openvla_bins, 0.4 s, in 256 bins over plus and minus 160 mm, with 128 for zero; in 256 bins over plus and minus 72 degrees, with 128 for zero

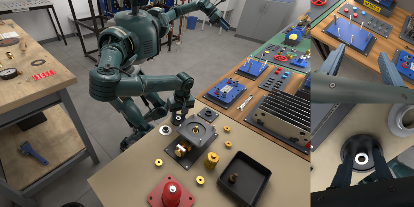R 110 68 757, 0 73 68, -97 17 -19, 35. L 455 -482 999, 75 65 11, -42 61 -67, 60. Base. Camera 1354, 1 -74 -67

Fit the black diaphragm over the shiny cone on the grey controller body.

128 128 128 128 128 128 0 128 128 128 128 128 128 140 128 128 128
